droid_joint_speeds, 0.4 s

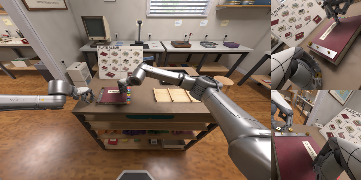R joints 72 31 -64 86 -118 51 -146, 634 108 43, 0 18 -98, 76 63 12, 0, tips 22 48 87, 18 54 135, 7 47 80, -11 44 72. L joints 72 88 -100 126 39 -33 65, 574 332 17, 0 0 -100, -94 34 0, 13, tips 16 -34 134, 26 -64 135, 7 -64 135, -11 -46 60. Torso joints 691. Base. Head 0 42. Camera 137 1 516, 74 0 -67, 0 -100 0

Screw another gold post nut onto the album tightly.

[0.00, 0.00, 0.00, 0.00, 0.00, 0.00, 0.00, 1.00, 0.000, 0.000, 0.000, 0.000, 0.000, 0.000, 0.000, 0.000, 0.000, 0.000, 0.000, 0.000, 0.06, 0.04, 0.06, 0.10, 0.04, -0.21, 0.17, 1.00, 0.000, 0.000, 0.000, 0.000, 0.000, 0.000, 0.000, 0.000, 0.000, 0.000, 0.000, 0.000, 0.000, 0.000, 0.000, 0.000, 0.00, 0.00]
